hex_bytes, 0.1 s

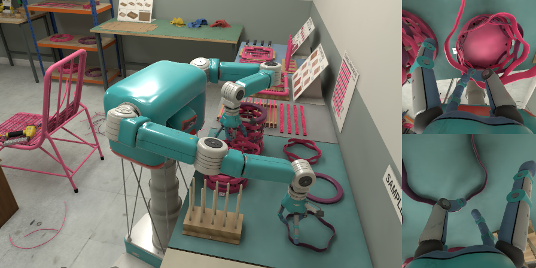R 323 830 734, 0 100 0, -100 0 6, 18, tips 0 -16 123, 94 0 110, 0 16 123, -94 0 110. L 130 713 1064, 0 100 -1, 41 -1 -91, 0, tips 0 5 122, 75 0 122, 0 -4 122, -75 0 122. Base. Camera 880, 1 54 84, 100 -2 0

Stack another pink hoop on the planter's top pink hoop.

800800800800800800DBE8008008008008008008008008008008008007967A08467FE80480FFFF800800800800800800800800800800800800800800800
